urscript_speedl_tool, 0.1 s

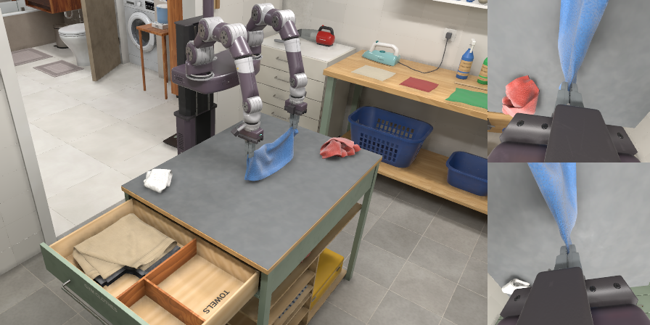R 64 922 1566, 0 100 0, 81 0 -59, 5. L 276 920 1842, 1 100 0, -77 1 63, 6. Base. Camera 1911, 2 52 85, 100 -4 0

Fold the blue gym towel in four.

speedl(in_tool([-0.031, 0.013, -0.097, 0.02, -0.02, 0.07]), a=5) # right
rq_move(238) # right
speedl(in_tool([0.012, -0.028, -0.100, 0.01, 0.00, -0.06]), a=5) # left
rq_move(235) # left
set_base([0.000, 0.000, 0.00])
